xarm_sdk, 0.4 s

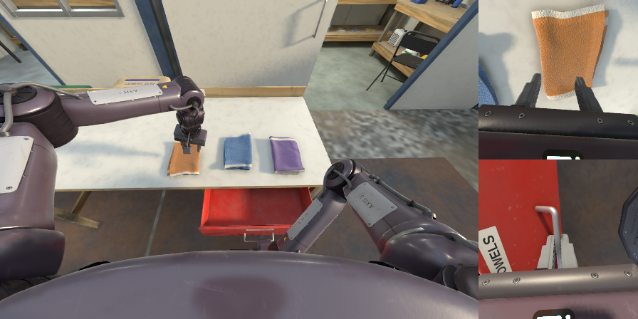R 245 -94 701, 64 -1 -77, -77 -1 -64, 8. L 564 202 926, 19 25 -95, 4 96 26, 50. Base. Head 0 54. Camera 130 -1 1449, 58 0 -82, 0 -100 0
right.set_servo_cartesian([245.0, -93.6, 701.4, -140.3, -0.7, -89.7])
right.set_gripper_position(59)
left.set_servo_cartesian([563.9, 201.8, 926.3, 164.7, 9.7, 174.8])
left.set_gripper_position(390)
base.move(0.0, 0.0, 0.0)
head.move(-0.1, 54.3)

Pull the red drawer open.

right.set_servo_cartesian([232.7, -90.8, 700.1, -141.1, 0.0, -89.7])
right.set_gripper_position(0)
left.set_servo_cartesian([563.5, 202.1, 926.6, 164.8, 9.7, 174.8])
